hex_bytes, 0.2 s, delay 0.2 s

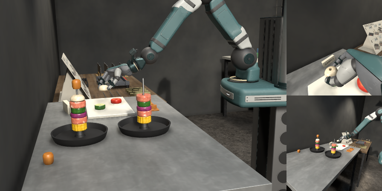R -170 243 1316, -47 64 -61, -79 0 61, 25, tips 16 19 125, 15 72 126, 6 45 66. Base. Camera 1200, -1 21 98, 100 3 0

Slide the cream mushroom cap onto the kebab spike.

93A6158148A7803765E6B7FF80480B800800800800800800800800800
